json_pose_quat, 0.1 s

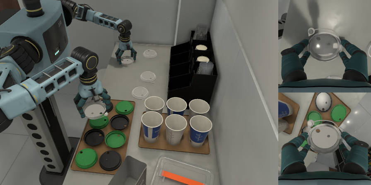R 335 -253 220, 1 -1 -100, -83 -56 0, 81, tips 18 -48 131, 19 49 131, -19 49 131, -19 -49 131. L 340 381 23, 0 0 -100, 82 57 0, 80, tips 19 49 132, 19 -48 131, -19 -49 131, -19 50 131. Base. Camera 591 -845 855, -10 74 -67, 99 13 0
{"right": {"position": [0.335, -0.253, 0.220], "rotation": [0.001, 0.883, -0.469, 0.004], "gripper": 0.081, "thumb": [0.018, -0.048, 0.131], "index": [0.019, 0.049, 0.131], "middle": [-0.019, 0.049, 0.131], "ring": [-0.019, -0.049, 0.131]}, "left": {"position": [0.340, 0.381, 0.023], "rotation": [0.003, 0.464, 0.886, -0.001], "gripper": 0.080, "thumb": [0.019, 0.049, 0.132], "index": [0.019, -0.048, 0.131], "middle": [-0.019, -0.049, 0.131], "ring": [-0.019, 0.050, 0.131]}, "base": [0.000, 0.000, 0.000]}

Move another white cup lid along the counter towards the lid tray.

{"right": {"gripper": 0.066, "thumb": [0.018, -0.042, 0.131], "index": [0.020, 0.039, 0.132], "middle": [-0.018, 0.039, 0.132], "ring": [-0.018, -0.039, 0.132]}, "left": {"position": [0.339, 0.381, 0.036], "rotation": [0.000, 0.468, 0.884, 0.002], "gripper": 0.065, "thumb": [0.019, 0.043, 0.132], "index": [0.019, -0.039, 0.132], "middle": [-0.019, -0.039, 0.132], "ring": [-0.019, 0.040, 0.132]}}
